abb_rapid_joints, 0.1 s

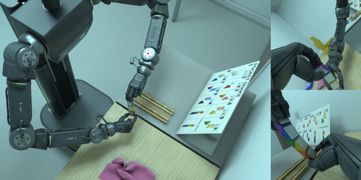R joints 26 46 -63 97 -11 13 116, 466 -44 92, -6 91 -42, 94 19 28, 10, tips 13 23 104, 13 54 105, 5 38 53, -9 36 47, -18 35 43. L joints 70 48 -96 114 138 -12 -78, 434 -17 194, 16 -57 -80, -5 81 -59, 24, tips 12 -20 104, 20 -57 106, 5 -56 105, -8 -34 55, -18 -33 50. Torso joints 776. Base. Camera 700 -488 1292, -22 41 -88, 83 55 5
T_ROB_R: MoveAbsJ [26.2,45.6,-62.6,96.8,-10.9,12.9,115.5], vmax, fine, tool0;
T_ROB_R: g_MoveTo 9.8;
T_ROB_R: Set_thumb [12.7,23.3,104.2];
T_ROB_R: Set_index [13.1,53.8,105.5];
T_ROB_R: Set_middle [5.4,37.7,52.6];
T_ROB_R: Set_ring [-8.7,35.7,46.7];
T_ROB_R: Set_little [-18.3,35.2,43.0];
T_ROB_L: MoveAbsJ [70.4,47.6,-95.8,113.6,138.1,-11.6,-78.1], vmax, fine, tool0;
T_ROB_L: g_MoveTo 24.2;
T_ROB_L: Set_thumb [12.4,-19.6,104.2];
T_ROB_L: Set_index [19.9,-56.5,105.6];
T_ROB_L: Set_middle [5.3,-56.3,105.2];
T_ROB_L: Set_ring [-8.2,-33.9,55.2];
T_ROB_L: Set_little [-18.2,-33.1,49.8];
Set_torso [776.0];
Set_base [0.0,0.0,0.0];

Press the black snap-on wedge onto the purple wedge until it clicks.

T_ROB_R: g_MoveTo 0.0;
T_ROB_R: Set_thumb [14.2,37.8,100.2];
T_ROB_R: Set_index [15.1,39.7,100.9];
T_ROB_R: Set_ring [-9.0,35.1,47.0];
T_ROB_R: Set_little [-18.0,35.2,43.1];
T_ROB_L: g_MoveTo 15.8;
T_ROB_L: Set_thumb [12.4,-23.6,104.2];
T_ROB_L: Set_index [19.9,-50.8,105.6];
T_ROB_L: Set_middle [5.3,-51.3,105.2];
T_ROB_L: Set_ring [-8.3,-34.0,54.4];
T_ROB_L: Set_little [-18.1,-33.1,49.9];
Set_base [0.1,0.2,0.0];
